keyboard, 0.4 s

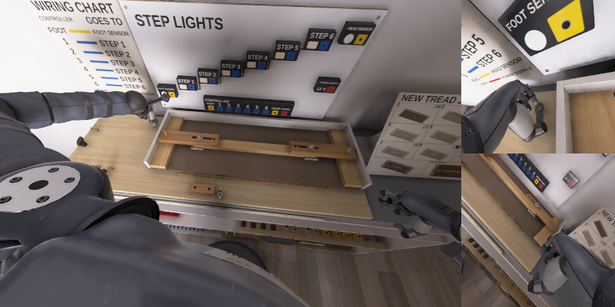R 427 477 116, 0 100 0, -16 0 99, 22, tips 17 21 107, 17 72 108, 6 44 74, -10 40 66, -21 39 59. L -347 566 556, 0 100 0, 41 0 -91, 10, tips 18 -29 107, 18 -63 108, 6 -43 68, -10 -41 60, -21 -41 54. Base. Head 26 56. Camera 1469, 0 83 56, 100 0 0

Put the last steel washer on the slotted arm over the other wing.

R> x1 L> d22 r48 s29 e8 x3
